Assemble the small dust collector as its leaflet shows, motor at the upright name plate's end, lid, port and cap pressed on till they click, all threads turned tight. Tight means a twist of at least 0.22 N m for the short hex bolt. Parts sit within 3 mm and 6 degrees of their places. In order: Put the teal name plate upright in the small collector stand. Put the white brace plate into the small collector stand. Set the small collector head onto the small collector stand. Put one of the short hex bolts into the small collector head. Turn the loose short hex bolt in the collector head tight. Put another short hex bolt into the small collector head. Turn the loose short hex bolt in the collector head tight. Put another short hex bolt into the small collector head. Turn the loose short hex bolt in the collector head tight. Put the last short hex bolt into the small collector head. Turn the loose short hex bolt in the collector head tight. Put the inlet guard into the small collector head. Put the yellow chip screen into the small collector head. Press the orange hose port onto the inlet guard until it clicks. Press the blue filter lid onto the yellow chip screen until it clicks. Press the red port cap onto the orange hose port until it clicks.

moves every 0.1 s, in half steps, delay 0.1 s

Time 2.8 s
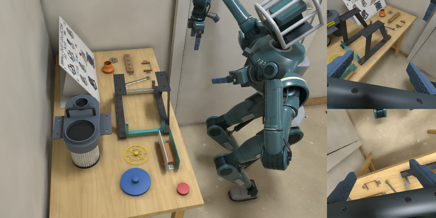C546 R551708567499600499508500400110e585665635 L570688478436559549571520568110e613711401

hold
L497504495500498500500
L492510489497496500460
L484518477496492498460
L475530464495488496460
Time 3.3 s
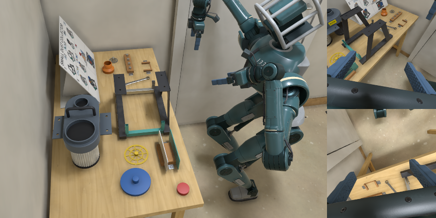C546 R551708567499600499508500400110e585665635 L569690477435560547569520569097e614711400

L467540450494484495460
L462548441493482493460
L458554437493480490466
L459554434495478489500
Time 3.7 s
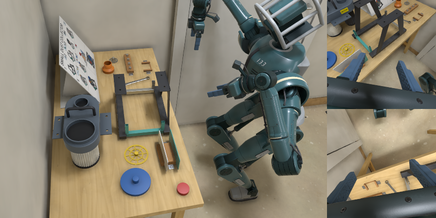C546 R551708567499600499508499400110e585665635 L562698467433564538563521575065e623715398

L459554434496476488500
L457554435499478488500
L457554435503478491500e518520502
L457552435506478491500
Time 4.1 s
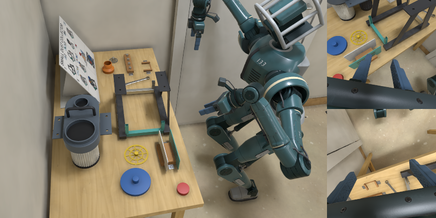C546 R551708567499600499508499400110e585665635 L552711451434571525550516585040e631716396

L457554435509478491500
L458552437508476494500
L457552438509476496500
L457552438512478499500
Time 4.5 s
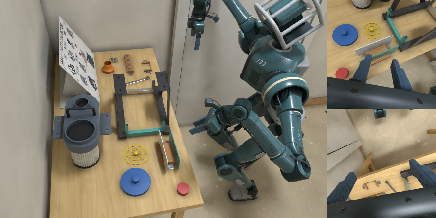C546 R551708567499600499508499400110e585665635 L543722439435574519537509592040e634722397

L460548443510480500500
L466540451508482501500
L475528464507486503500
L483518475504492502500
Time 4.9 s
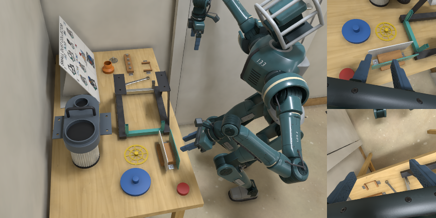C546 R551708567499600499508499400110e585665635 L534733425433573514521501598040e634728399

L491510487501496502500
hold
hold
L500498500
hold
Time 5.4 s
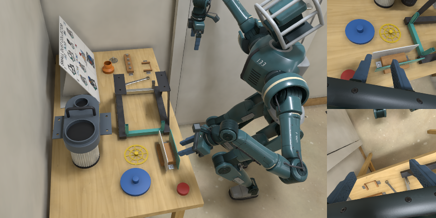C546 R551708567499600499508500400110e585665635 L532735423432572513519500598040e635730399

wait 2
B503503498
B508508496
B513514493
B517519491
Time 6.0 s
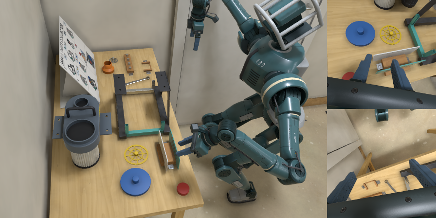C546 R549708566499600499508499400110e584665633 L529735422432572514520500598040e632730398

B521523488
B525527486
B529530484
B531533483
